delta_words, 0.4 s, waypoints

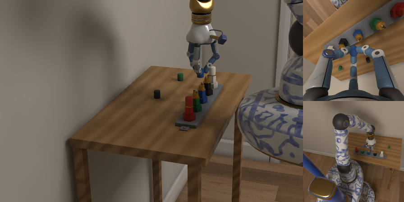R 137 516 1486, 0 100 1, -99 0 -14, 14, tips 0 -14 145, 13 8 145, -13 8 145. Base. Camera 625, -1 38 92, 100 3 0

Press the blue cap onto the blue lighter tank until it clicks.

R right 1 up 1 near 27 tipaway 0 close 1t500523486i471483477m529483478 B500500500
